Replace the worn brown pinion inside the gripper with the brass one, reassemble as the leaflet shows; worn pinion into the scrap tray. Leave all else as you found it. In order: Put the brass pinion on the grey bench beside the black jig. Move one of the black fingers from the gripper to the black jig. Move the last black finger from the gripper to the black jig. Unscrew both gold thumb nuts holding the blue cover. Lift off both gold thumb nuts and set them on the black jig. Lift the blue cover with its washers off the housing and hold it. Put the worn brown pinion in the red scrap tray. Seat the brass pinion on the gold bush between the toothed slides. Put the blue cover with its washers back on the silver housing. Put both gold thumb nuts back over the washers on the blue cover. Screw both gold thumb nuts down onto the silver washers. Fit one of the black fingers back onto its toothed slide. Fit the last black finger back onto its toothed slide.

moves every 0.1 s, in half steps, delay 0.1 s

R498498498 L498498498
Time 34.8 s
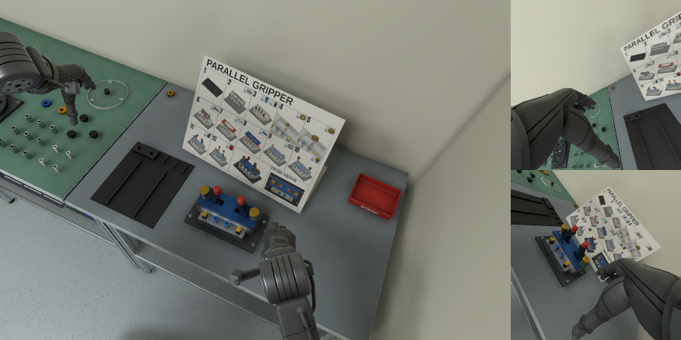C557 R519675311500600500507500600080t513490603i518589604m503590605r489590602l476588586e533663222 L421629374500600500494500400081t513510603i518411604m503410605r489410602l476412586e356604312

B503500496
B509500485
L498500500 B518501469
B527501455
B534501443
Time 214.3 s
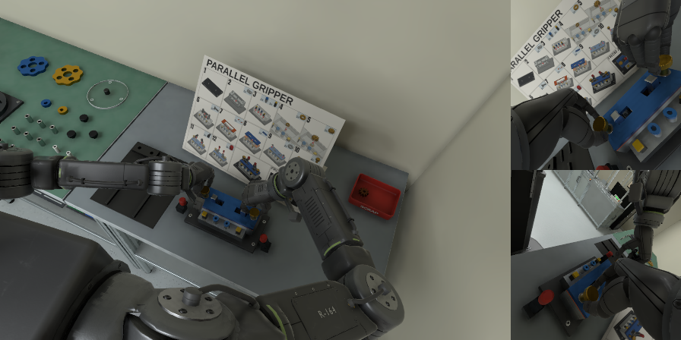C557 R512693345501600501401501510013t512522605i512557606m505537562r492534555l482533550e546627275 L480693360501600499450500414013t511479605i512443605m506464562r492466555l482467550e391639336

R498498498498622500500t502511497i501490497m500500498r500500498l500500498 L496500498502622502500t501490498i501507498m500500499r500500499l501500499e456432569
R498498498500644500500t503517495i502486495m500500497 L496500496500646500500t501485496i502513496m500500497r500500497l501500498
R498496498504646502500t503517495r500500497l501500498 L496498498500644498500t501484496i503517495
R496496498506636502500t503515496i502485495m500500497l501500498 L494498502498634498500t502486496m500500497l501500498
R494494500506626504500t504514496r500500498 L496496508500622498500m500500497r500500498l500500498
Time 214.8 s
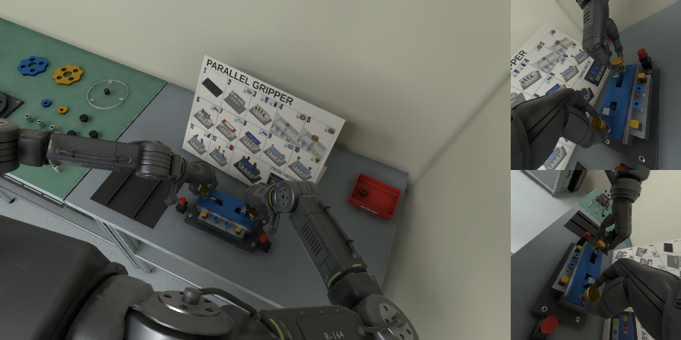C557 R512693344502600498431503572011t511523604i513556605m505537560r492534553l482533548e550627262 L479693359498600500405499468009t511475604i512442605m506464560r492466553l482467548e387627347

R496494500506624502500m500500497r500500498l500500498 L498496508500620498500i502516495r500500498
R498496500506628500500r500500498l500500498 L500494506500622498500m500500497r500500498l500500498
R498496500504638498500 L498496502498634496500
R500496500504648498500t507514496m500500498r500500498l500500498 L498496500496644496500t497487496m500500497r500500498l500499498
R500496500504626498500 L500494498494622496500
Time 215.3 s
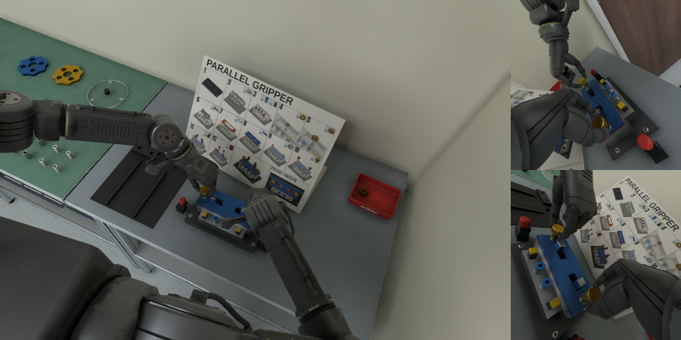C557 R512693344500600499508501600010t509524604i513556605m505537556r492534550l483533545e538640252 L479693360497600502413497549009t516475604i512442605m506463556r492466551l482467546e397619351

R500496498502586498500 L500494496494580496500
Rt509514496m500501498r500501498l500501499 L500494496496540498500t496489496m500499499r499499498l500499499
hold
Li503518495l500499499
hold
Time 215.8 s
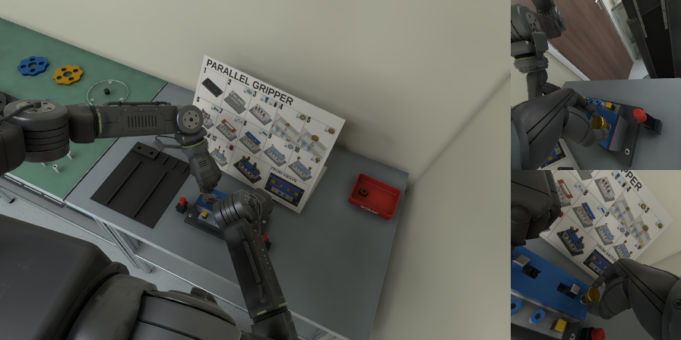C557 R512693345500600500559500581011t509523604i514556605m505538553r492534548l482534543e521651253 L479693360500600500451500587010t514475604i512442605m506463553r492465548l482466544e412620347

Rt511515496i501486496r499501499l500501499 L498498498500500500500
Lt497487496i503516495r500499499
hold
hold
Rt504513496r500501500
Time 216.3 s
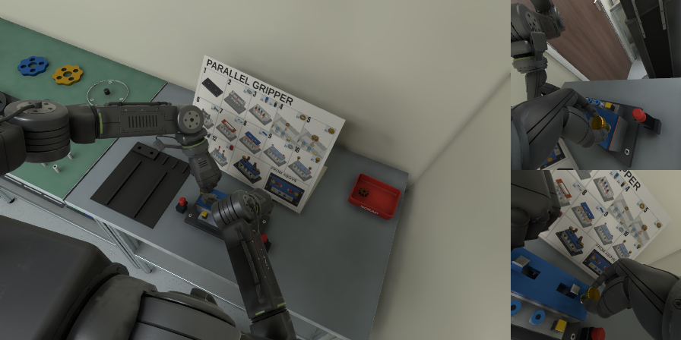C557 R512693345500600500560500580010t515524604i514556606m505538553r491535547l482535542e521651253 L479693360500600500451500587010t512475604i514443605m506462553r491465547l482465543e413620347

R500496498500498500500t502507498i500492498 L500496498500498500500t500493498i501509498
R500496498500490500500t500501500i500499500r500499500 L500496498500490498500t501499500i500501500
R500496498498466500500t500499500i500501500r500499500 L500496498498466498500t501501500i500499500
R500498498496424502500t500498500i500501500 L500496498496424496500t500501500i500499500
R500498498494388502500t500498500i500502500 L500496498494390494500t500502500i500498500e381514521
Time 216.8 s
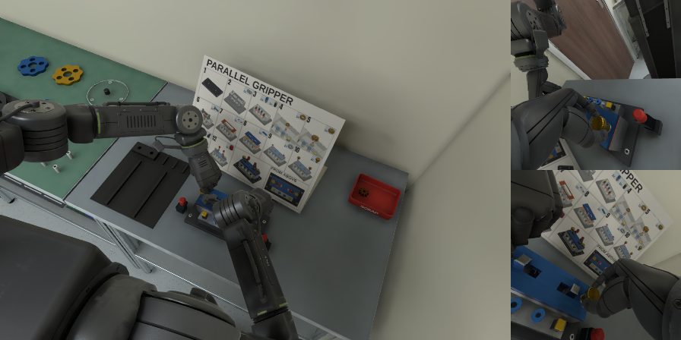C557 R512693345500600499552501585013t515523605i513558606m505538553r491535547l482535542e525649252 L479693360500600500443500582013t513477604i514441606m506462553r491465547l482465543e407621348

R500498498494374502500t499498500i500503500 L496496498494374492500t500502500
R500496498494374502500t499498500 L496496496496372490500i500498500
R502494498496380502500t499498500m500500501r500500501l500500501 L496496492496378490500t500502500i500499500r500500501e416498506
R502494498498384502500t499498500m500499504l501498502 L498494488496386490500m500500501l500500501e434524486
R504494498500384504500t499498500m500500505r500499505l500499503 L500494488496386492500i500501500
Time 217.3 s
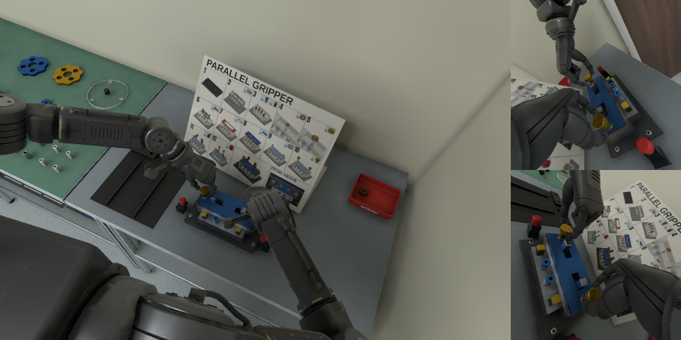C557 R511693345503600495481506598017t515520604i513561606m505538553r491535547l482535543e542636255 L479694361501600501402501522016t512479604i514438606m506462553r491465547l482465543e390620351

R504496498502374504500t498499500i499500500m500500505r500499504l501498503 L504492492500376496500t500501500i499501500m500501502r500501501
R502496498504362506500t498503500i499496500m500499506r500499507l500499506 L502494500500360500500t500498500i498504499m499501509r500502508l501502506
R500496498504352510500t499505500i500493499 L502494506500346502500t500496500i499506499l501502506
R496496498504354512500t500505500i501491499 L498494508500348502500i500506500e564582412
R494498494502396512500t500504500 L496494504500390502500t500497500i501500500
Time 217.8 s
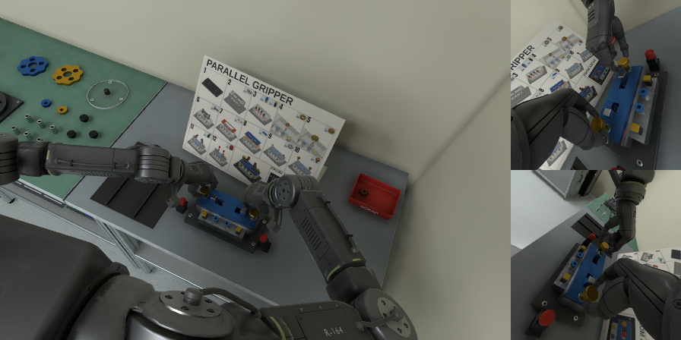C557 R513693345505600498413505549015t512521604i511562606m505536561r492533555l482532549e549627268 L480693359501600500419501442013t512478604i512441605m505464561r492467554l482467548e386636339

R492498492502454508500t500502500i501493500 L494494500502450502500t501496499i500502499
R496494496502526504500t500504499i501496499e510494484 L496496498502524502500t502490498i501508498m500500498r500500498l500500499
R496498498500582500500t501511497i502491497m500500498r500500498l501501498 L498498498502582502500t502486496i501514496l500500498
R498498498500618500500t502516495i502487496m500500497 L496498498502618500500i502514496m500500497r500500497
R496498498500636500500t504517495i502486496r500500497 L496498496500634500500t501486496i502515496m500500497l501500498
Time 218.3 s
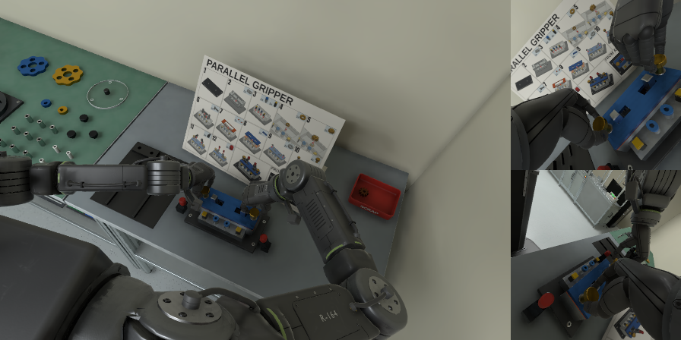C557 R512693345501600500405501532011t510522604i513556605m505536561r492534555l482533549e549626269 L480693360499600500431499427011t513477604i512444605m505464561r492467554l482467548e387638337

R496496498504638502500m500500497l500500498 L496498496500638498500r500500498l501500498
R496496498504632502500t508514496m500500497r500500498 L496498500500630498500m500500497r500500498
R496494498506598504500t511514496r500500498l500500498 L496496504500594496500r500500498l500500498e523426553
R496492498506560502500t513513497m500500497r500500498l500500498 L498496502500554496500
Rt515513497r500500498 L498496500m500500498r500500498l500500498
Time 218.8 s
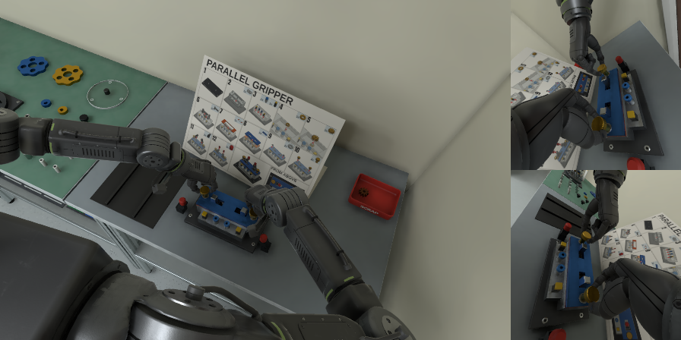C557 R512693345501600498455502589008t505525603i514556605m505536557r492533552l482533547e549628258 L479693360499600500400499497010t512476604i512443605m505463557r492467551l483467546e387624349

R492494496
Rm500501498r500500498l500501498 Lt498485496m500500498r500499498l500499498
hold
Lm500499498
Ri500487496m500501499r500501499l500501499 Lt498488497i502511497r500499499
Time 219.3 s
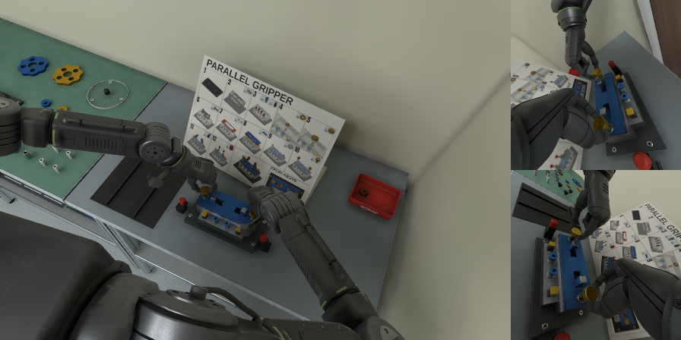C557 R513693345501600500466500594008t506526603i514555605m505537554r492533549l482534544e548629256 L480693360500600500400500507011t514477604i512444605m505463554r492466548l482466543e388622350

L496498498500498500500t500495499i501504499m500500501r499500500
L496498498500490498500t500501500i500499500m500501501r500500501
L494498496500470496500t500501500i500499500
Rr500501499 L494498496500446492500t500502500i500498500
L494498494502430490500t500502500i500498500
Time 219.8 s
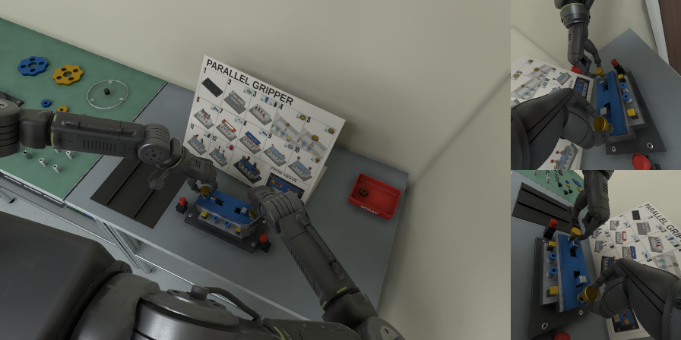C557 R513693345501600500466500594008t506526603i512555605m505538553r492534548l482535543e548629256 L480693360501600500400501499014t514479605i513442605m505463554r492466549l482466543e387622350

L496498494502420490500t500503500i500497500
L496496498502414492500i500498500m500500501l500500501
L496496500502412496500t499501500m500500504r500500503
L496496500502412498500m500500505l500501504
L496496500500412502500t499497500i500502500m500500507r500500506l500501506
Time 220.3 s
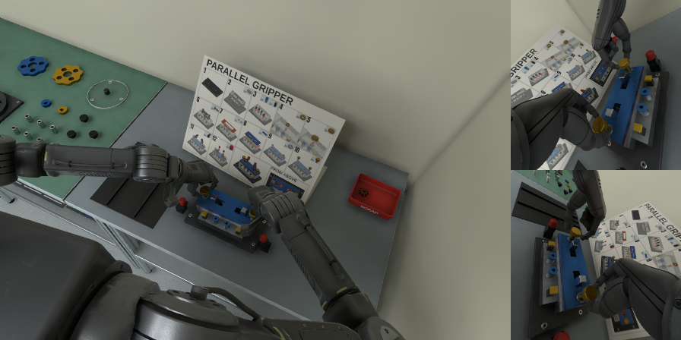C557 R513693345501600500466500594008t507526603i512555605m505538553r492535547l482535543e548629256 L480693360504600502415505448018t514482605i513440605m505464557r492466550l482466544e383635340

L496498498496412504500t499494500i500505500e553544449
L496498498494416506500
Lt500499500i500505500
L498498496498482504500t501498500i500501500
L498498496500544502500t502492498i501506498m500500499r500500499
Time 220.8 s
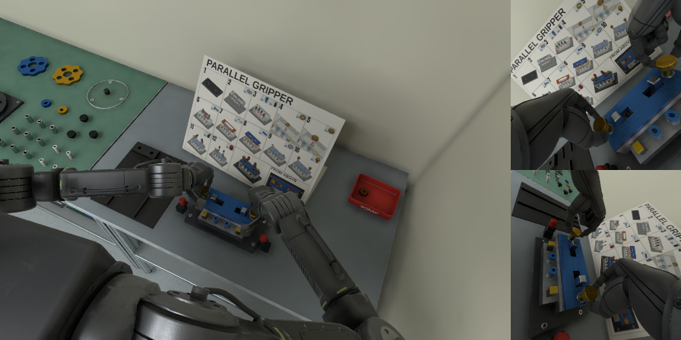C557 R513693345501600500466500594008t507526603i512555605m505538553r492535547l482535543e548629256 L480693360501600500452501412013t511479605i513443606m505464562r492466556l482467550e391643330

L496498496500600502500t503486496i502512496m500500498r500500497l501500498
L494498496500638500500t502483495i502515495m500500497e454422589
L494498496500656500500t501485496m500500497
L494496498500654498500m500500497r500500498l501500498
L494496502500644498500t500487496m500500497r500500498
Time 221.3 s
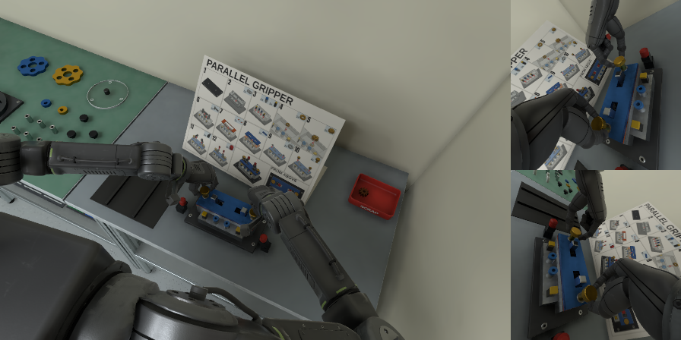C557 R513693345501600500466500594008t507526603i513555605m505538553r492535547l482535543e548630256 L480694359498600500406498467010t513476604i512444605m505464559r492466553l482467548e386634341

L494492508500628496500r500500498l500500498
L496492508498610494500t497489497m500500497r500500498l500500498
L498492506498586494500
L498492502498554494500t491490497i503516495m500500498r500500498l500500498
hold
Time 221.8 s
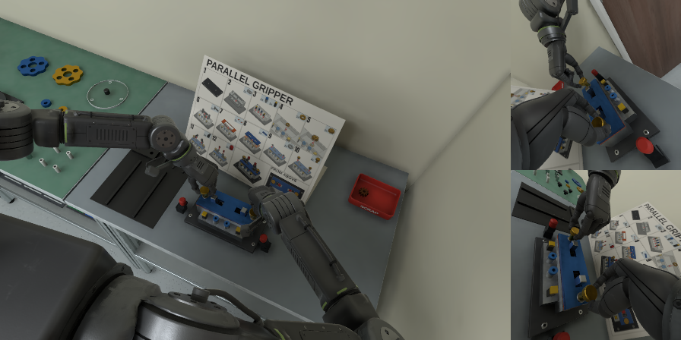C557 R513693345501600500466500594008t507526603i512555605m505538553r492535547l482535543e548630256 L479694360499600501410499543007t520474604i512444605m505464555r492466550l482467545e393623350

Lt488490496m500499498r499499498l500499499
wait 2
L498494504
Rt508507498i501493498r500501500 Lt494493498i501508498
R488494496t501501500i500499500r500501500 Lt500499500i500501500
Rt500499500i500501500r500499500 Lt500501500i500499500
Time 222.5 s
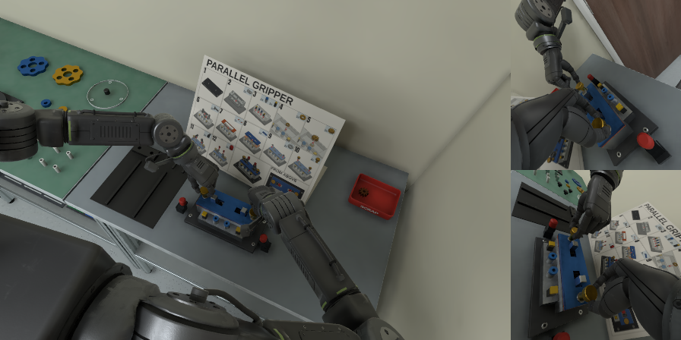C557 R513693345501600500466500594008t506526603i512556605m505538553r492536547l482535543e548630256 L479693359500600500413500549009t519476604i513445605m505463553r491465548l482466544e395623349

Rt501499500i500501500r500499500 L498494502t500501500i500499500
R494490498500504500500t502499500i500501500 L498492502500498500500t499502500i500499500
R496478500500508500500t502499500i500502500 L498486500500490500500t499503500i500499500
R504470490500520500500t504494500i500505500m500499503r500500502l500500501 L494476500500478500500t499504500i500497499
R515468474500540500500t506493501m500500505r500499505l500498504 L488468498500460500500t500503500
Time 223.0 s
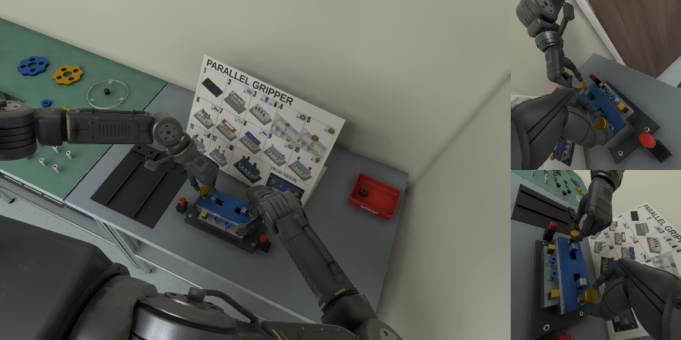C557 R512691344500600500468500595014t506522604i512559605m505538553r492535547l482535543e548630256 L480692360500600500412500547014t519479604i513441605m505463553r491465548l482466544e395623350

R529474453500560500500t505495501i500502500m500500505r500499504l500499503 L480468496500444500500i500499500
R542484437502576500500m500500505l501499504 L472476493500430498500t498502500i500499500m500501504r500500503l500500502
R548500431502582500500m500499504r500500504l501499503 L464486491498424498500t496502500m500500505r500501503l500501503
R544518437502582500500t501500500m500499504 L460494491498420498500t495502500i500499500m500500505l500501502
R531530453500574498500m500500502l500499502 L458498491498418498500m500500505r500501504l500501504
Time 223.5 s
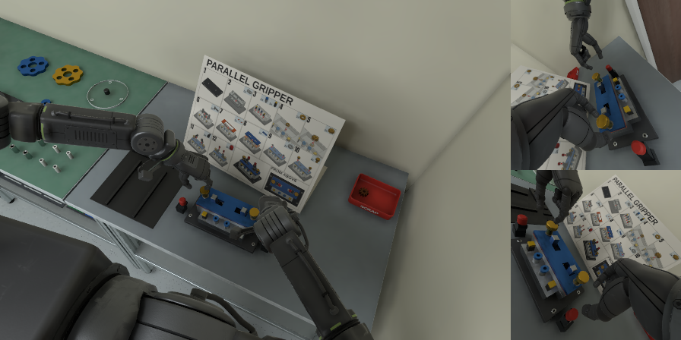C557 R519688335500600500510500599021t512516605i512562605m506537561r492534554l482533548e547630245 L475688360499600501400499508018t516482604i513439605m505463557r491466550l482467546e384620352

R519536470500558498500 L456500493500416498500t497501500m500500505r500500504
R506532484500540498500l500500501 L456500497500414496500
L456500497500412496500m500500502l501500501
R498510496 L458504497502412498500r500500501l501500501
L464510497502414500500
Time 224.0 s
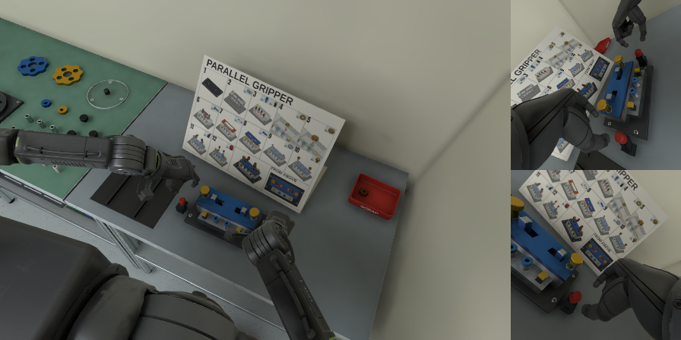C557 R522693330500600501542500591021t512516605i512562605m506537562r492534555l482533550e539637238 L467688359500600499412500453020t513483604i513438605m505463562r491466554l482467549e373629344

L472518497502416500500
L482526498500422500500e523550453
L490530498500432500500e531542459
L494528498500448500500e531532469
L496520498502464502500
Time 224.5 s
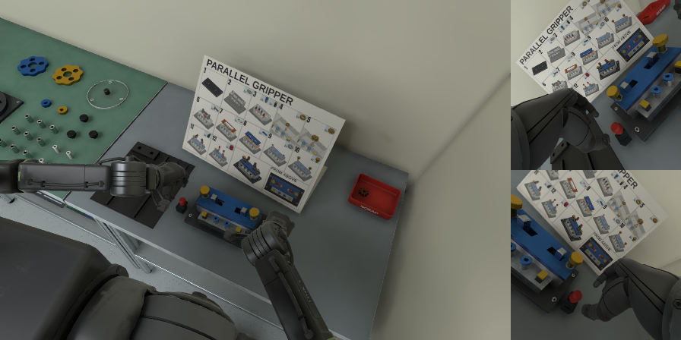C557 R522694330500600500542499591021t512516605i512562605m506537562r492534555l482533550e539637238 L463692358501600500447500415020t513483604i513438605m505463562r491466555l482467550e373639334

hold
hold
L498502498500498500500
hold
hold
hold
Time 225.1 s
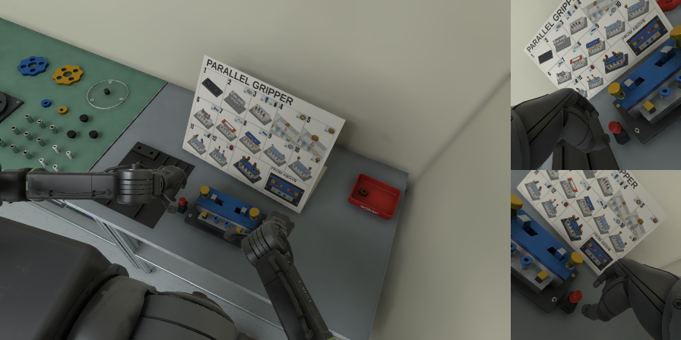C557 R522694330500600500542499591021t512516605i512562605m506537562r492534555l482533550e539637238 L462694358500600500458500409020t513483604i513438605m505463562r491466555l482467550e377642331

Lt500501501i500498501
Lt500506501i500492501m499500508
Lt500515501i503483501m499494525
Lt500522499i504479499m499471539
Lt500521498i504484499m500453533
Li502490498m501456517
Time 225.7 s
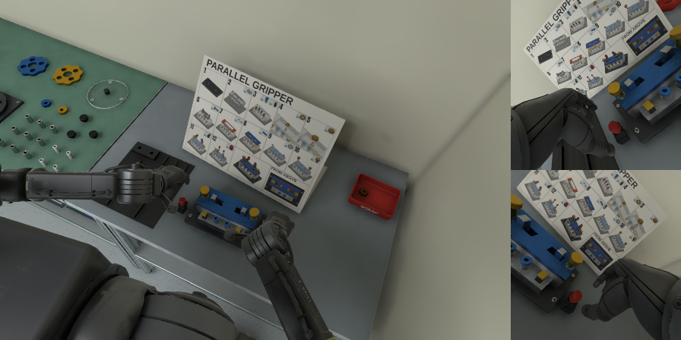C557 R522694330500600500542500591021t512516605i512562605m506537562r492534555l482533550e539637238 L462694358500600500458500409055t512501605i516418606m504448597r491466555l482467550e376642331

Li503495499m501472503
hold
hold
hold
Rt500498500i501503500m500500503
Rt500490501i501512501m499503517
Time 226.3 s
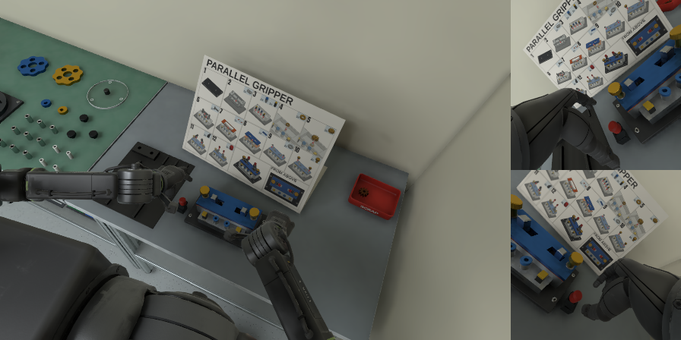C557 R522694330500600500542500591021t512516605i512562605m506537562r492534555l482533550e539637238 L462694358500600500458500409081t512510603i520411604m505411606r491466555l482467550e376642331

Rt500481501i504518501m498520536
Rt500477499i505521499m499541538
Rt500483497i505515497m500543524
Ri504508498m502534507
Rm501518500
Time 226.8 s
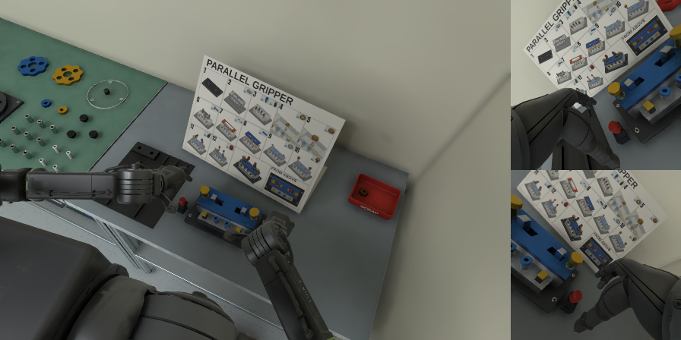C557 R522694330500600500542500591077t512492604i518587605m504577606r492534555l482533550e539637238 L462694358500600500458500409081t512511603i520411604m505411606r491466555l482467550e376642331

hold
hold
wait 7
R496506498t500509501i500496501m500496500 L498506498500502500500t500492501i500504501m500504500
R494514498500498500500t500515501i500491501m500490500 L498514496500504500500t500486501i500509501m500509500
R492522498t500516501i500488500m500487500 L496522496500506500500t500485501i500512501m500511500
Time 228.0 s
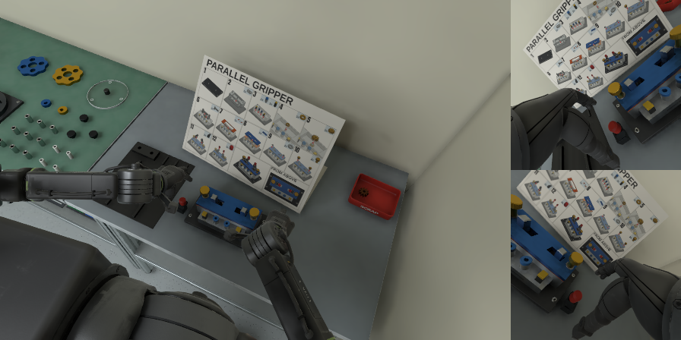C557 R522694330500600500542499591080t512492603i520588605m505589605r492534555l482533550e539637238 L462694358500600500457500410081t512509604i520412605m505411606r491466555l482467550e376642331

R492526498500496500500t500513500i500489500m500488500 L496528496t500488500i500511500m500511500
R494528498t500513500i500489500m500488500 L496530496500504500500t500487500i500511500m500511500
R496530498t500506500i500488500m500488500 L498530498t500493500i500510500m500512500
R496530498i500493500m500492500 L498530498t500493500i500510500m500512500
R496532498t501507500i500499500m500499500 L498530498t500494500i500500499m500501500
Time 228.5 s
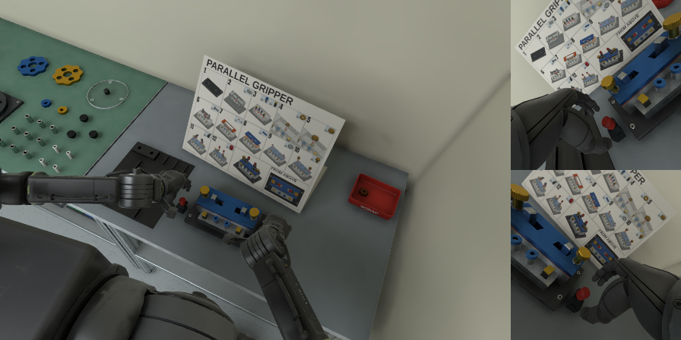C557 R521699330500600500541500591043t512513604i520569606m505569605r492534555l482533550e537639238 L462699358500600500455500411045t513488605i520430606m505429606r491466555l482467550e376643330

R498530498t500501500i500498500m500499500 L498532498t500499500i500502500m500502500
R498530498t500501500m500498500 L498532498t500499500i500502500m500503500
R498530500t500507499i500493499m500493499r500500499l500500499 L498530498t501494499i500507500m500507499r500500499l500500499
R498530498t500501500i500498500m500497500r499500500l501500500 L498530498t500499500i500503500m500503500r500500501l500499500
R498530500t500506500i500497500m500498500l500500499 L498530500t500501500l500500501
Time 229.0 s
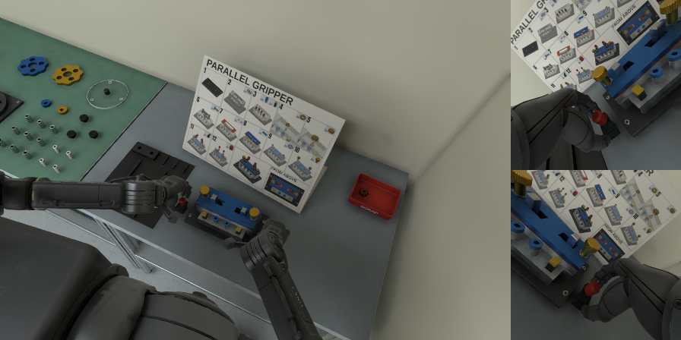C557 R521705330500600500540500591034t513516604i520563605m505564605r492534555l482533550e534641239 L462706358500600500455500411034t513483604i520437605m505437605r491466555l482467550e378645328

R498530498t500497500i500501500m500501500r500500501l500500501 L498530500m500499500r500500501l500500501e508502498
R498528498t500497500 L498528498
R498524498t500501500i500498500m500498500 L498524498t500498500i500503500m500503500
R500516498t500504500i500496500m500496500 L498516498t500495500i500505500m500505500
R498510500 Li500505500m500505500
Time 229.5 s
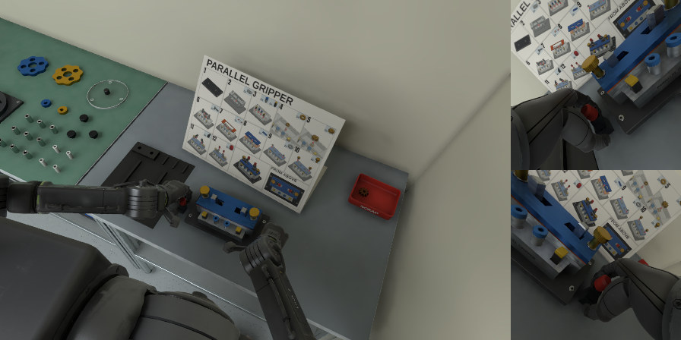C557 R521712330500600500540500591032t513517604i520562605m505562605r492534556l482533550e532643239 L462712358500600500455500411033t513484604i520438605m505438605r491466556l482467550e379645327

Rt500504500i500496500m500496500 L498504498t500495500i500505500m500505500
Rt500503500i500496500m500496500 Lt500496500i500505500m500505500
Rt500503500i500496500m500496500 Lt500496500i500506500m500505500
Rt500504500i500496500m500496500 Lt500501500i500506500m500501500
Rt500499500i500501500m501498500 Lt500494499i500503499m500503499r500500499l500500499
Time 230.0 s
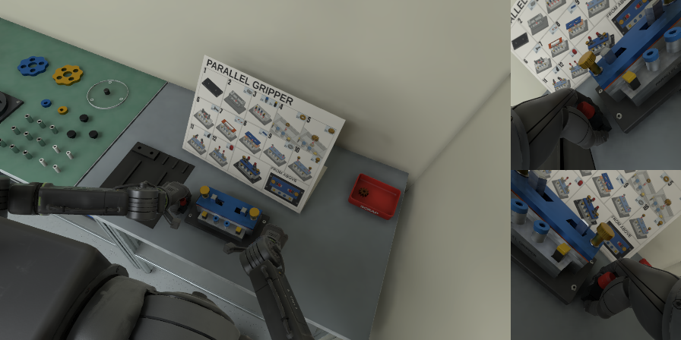C557 R521713330500600500540500591020t513523604i520555605m505556605r492534556l482533550e531643240 L462713358500600500455500411019t513478605i520446606m505446606r491466556l482467550e380646327

Rt500506498i500498499m500498499r500500499l500500499 Lt501486496i499505498m500505497r500500497l500500498
R498496498t501513496i499494498m500496498r500500497l500500498 Lt502480494i499506497m500508497l501500498
R498486498t502518494i499491497m500493497l501500498 Li499507497l501500498
R498470498t502516495i499492498l501500498 Lt502482494i499509497m499509497r500500498l501499498
R500440498i499491498m500492497r500500498l501501498 Lr500500498l501500498
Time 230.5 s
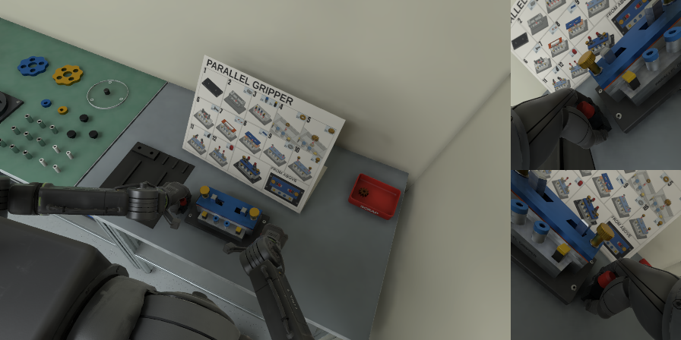C557 R521712330500600500540500591017t513525604i520555605m505555605r492534553l482533549e531643240 L462713358500600500455500411017t513476604i520447605m506446605r492466553l482467548e380646327

R498410500m499492497r500500498 Lr500500498l500500498
R496384502r500500498l500500498
R488374510r500500498l500500498 Lr500500498l500500498
R465394537
R442424565500502500500r500500498l500500498 L498498500
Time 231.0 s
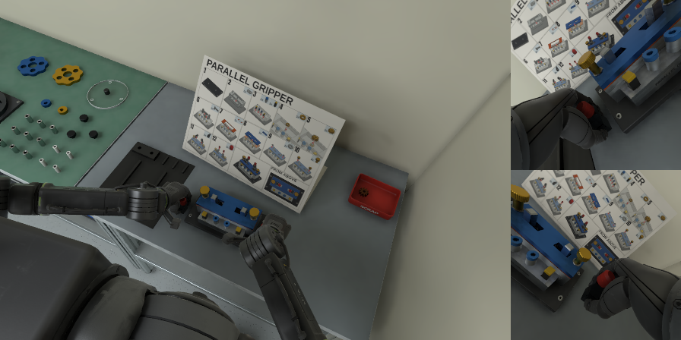C557 R521696331500600501541499591017t513525604i520554605m505555605r492534551l482533546e537639238 L462713358500600500455500411017t513476604i520447605m505446605r492466551l482467546e380646327

R426458584e454550595 Li498510497r500499498l500499499
R424480588500504500500e446550601
R436498570r500501499l500501499
R455512547500502500500
R473522523 Lm500509496r500499499l500499499
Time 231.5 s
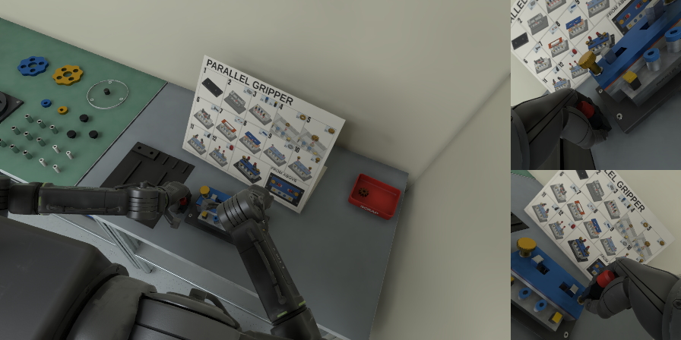C557 R509687345500600500542500591017t513525604i520554605m505554605r492534549l482533544e530646254 L462713358500600500455500411017t513476604i520447605m505447605r492466548l482466544e380646327

R488526510
Rr499501499l500501499
R498510500
hold
hold
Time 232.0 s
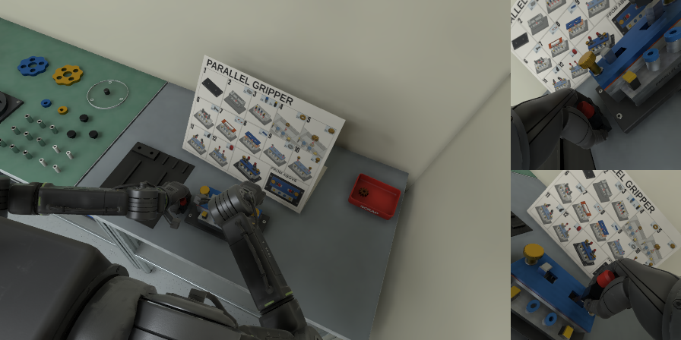C557 R506691348500600500543500590017t513525604i520554605m505554605r491535547l482535543e526648257 L462713358500600500455500411017t513476604i520447605m506447605r492465547l482465543e379646327

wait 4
R500498498
hold
hold
R498500496
R498504494
R498506494
R498508496
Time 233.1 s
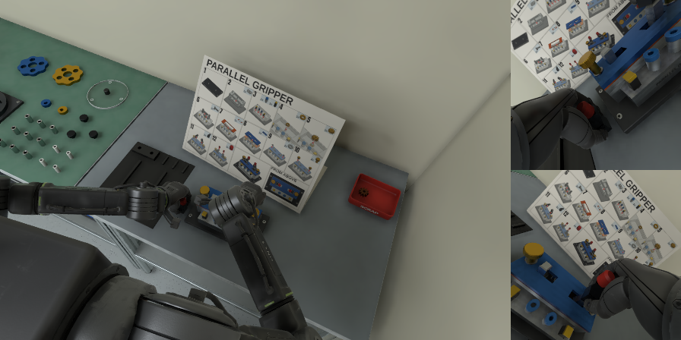C557 R506691348500600500543500590017t513525604i520554605m505554605r491535547l482535543e526648257 L462713358500600500455500411017t513476604i520447605m506447605r492465547l482465543e379646327

R498510498
R498512498
R498512498
R500512498
R500512498
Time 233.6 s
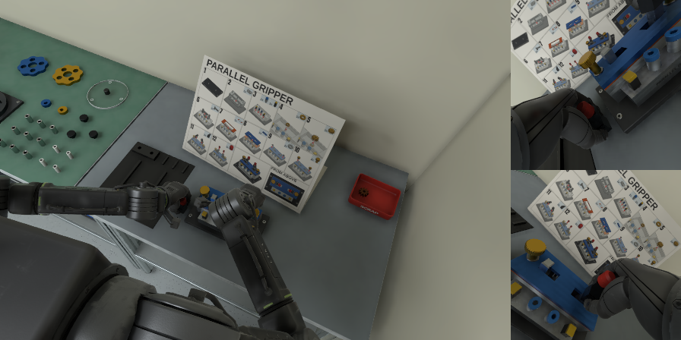C557 R506693348500600500543500590017t513525604i520554605m505554605r491535547l482535543e526649256 L462713358500600500455500411017t513476604i520447605m506447605r492465547l482465543e379646327

R500512498
R500512498
R500512496
hold
R498504498
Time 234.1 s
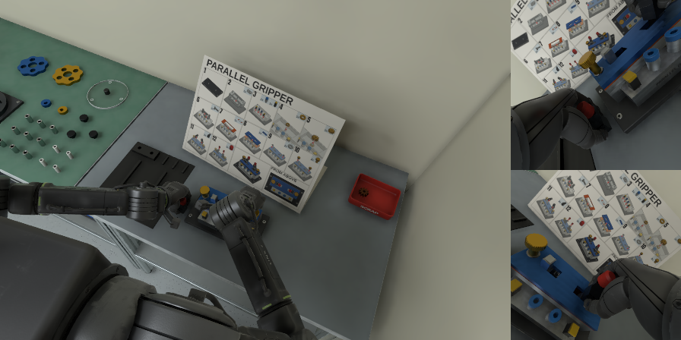C557 R506696348500600500543500590017t513525604i520554605m505554605r491535547l482535543e525649256 L462713358500600500455500411017t513476604i520447605m506447605r492465547l482465543e379646327

Rt500516495r500501500
hold
R498498498
hold
hold
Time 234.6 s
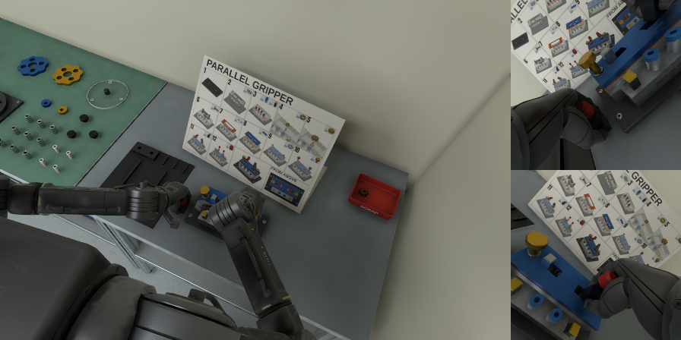C557 R506696348500600500543500590017t513525604i520554605m505554605r491536547l482535543e525649256 L462713358500600500455500411017t513476604i520447605m506447605r492465547l482465543e380646327

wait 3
Rt501510497i499494498m500495498
Rt500502500i500499500m500499500
Rt500499500i500501500m500501500
R498496498t500499500i500501500m500501500
R500486500t500498500i500502500m500502500
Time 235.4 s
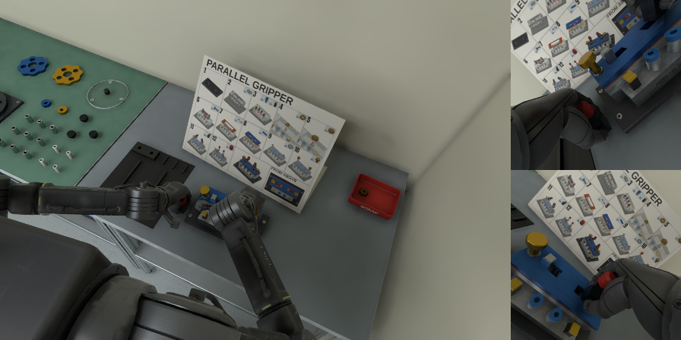C557 R506696347500600500543500590020t513523604i520556606m505556605r491536547l482535543e525649256 L462713358500600500455500411017t513476604i520447605m506447605r492465547l482465543e379646327

R502472500t500498500i500502500m500502500 L498496498
R516450494t500493500i500507500m500507500r500500501l500500501 L498486498
R534432483t500490500i500511500m500510500r500500503l501497503 L498470498
R563430463r500499504l500499503 L498440500
R583438448r500497504l501498503 L500412498
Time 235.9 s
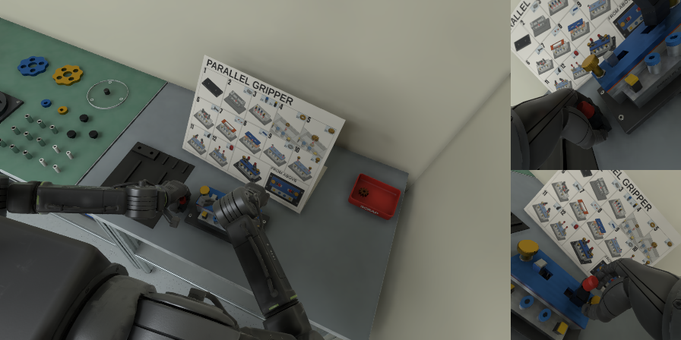C557 R509689346500600500543500590037t513515604i520565606m505565605r491536549l482533544e528648255 L462711358500600500455500411017t513476604i520447605m506447605r492465547l482465543e379646327

R594450438m500502500r500498504l500500504 L504386498e485474532
R592460438t500499500r500499504 L514374498e499472536
R573470450 L546392497500498500500e537480533
R551480465l500500501 L582422498
R528488481 L608456497500496500500
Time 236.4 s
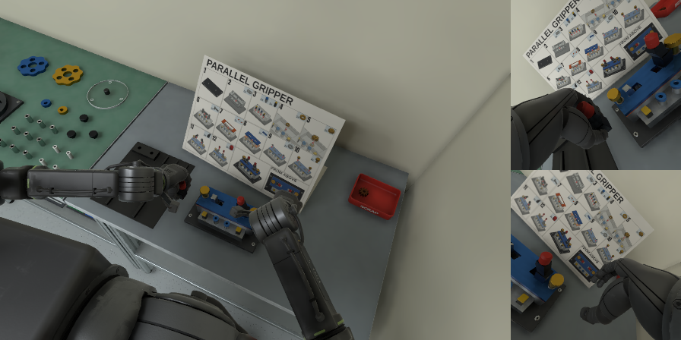C557 R526680336500600501543500590043t512512604i520568606m505568605r492534555l482533549e541636243 L466690358501600500455500411017t513476604i520447605m506447605r492465547l482465543e378642332

R514494490l501500501 L612480497500496500500
L592500496500496500500
L564512496
L534522497
L512524498
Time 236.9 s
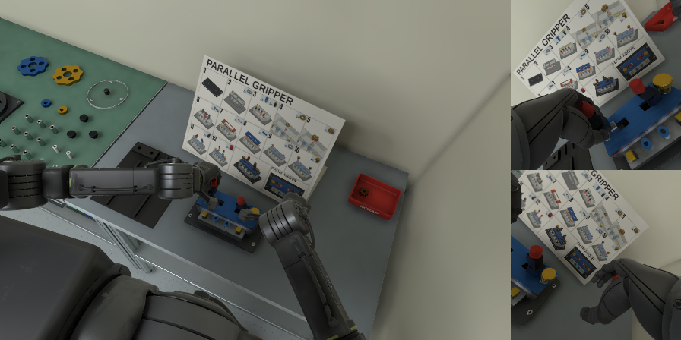C557 R529679334500600500543500590043t512511604i520568606m505568605r492534555l482533550e544633241 L485688358500600500457500410017t513476604i520447605m506447605r492465547l482465543e397642332

L502520498
hold
hold
hold
hold
